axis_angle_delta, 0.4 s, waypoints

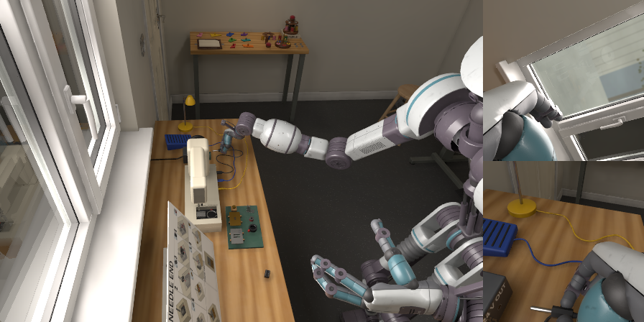R 733 -686 36, 41 18 -89, -7 -97 -22, 2, tips 24 40 133, 27 70 136, 9 55 79. L 574 308 592, 37 -93 7, -90 -33 28, 119, tips 21 14 152, 30 -130 154, 6 -130 154. Base. Camera 858 675 1136, -13 -75 -65, -99 12 5

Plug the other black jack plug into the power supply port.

right position: 0.8 1.4 0.0; rotation: 0.95 -0.04 0.31 3.2; gripper: 0.0; thumb: 0.1 0.5 -0.2; index: 0.1 -0.4 -0.3; middle: 0.0 0.0 0.0
left position: 0.0 0.0 0.0; thumb: 0.0 0.0 0.0
base: 0.0 0.0 0.0
